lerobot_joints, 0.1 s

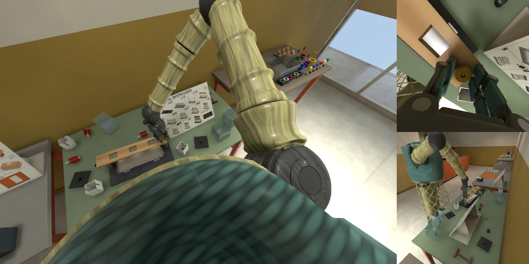R joints 112 23 35 118 -91 -41 -114, 594 -91 914, 1 0 -100, 35 -94 0, 37. Torso joints 802. Base. Head -34 57. Camera 108 -40 1637, 45 -30 -84, -56 -83 0
{"j1.pos": 112.4, "j2.pos": 22.6, "j3.pos": 35.5, "j4.pos": 118.5, "j5.pos": -91.5, "j6.pos": -40.9, "j7.pos": -114.2, "grip.pos": 33, "t1.pos": 801.8, "forward.pos": 0.0, "left.pos": 0.0, "turn_left.pos": 0.0, "pan.pos": -34.3, "tilt.pos": 57.2}

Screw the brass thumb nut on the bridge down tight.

{"j1.pos": 112.8, "j2.pos": 22.3, "j3.pos": 35.1, "j4.pos": 118.5, "j5.pos": -91.4, "j6.pos": -40.6, "j7.pos": -138.4, "grip.pos": 33, "t1.pos": 800.9, "forward.pos": 0.0, "left.pos": 0.0, "turn_left.pos": 0.0, "pan.pos": -34.2, "tilt.pos": 57.2}
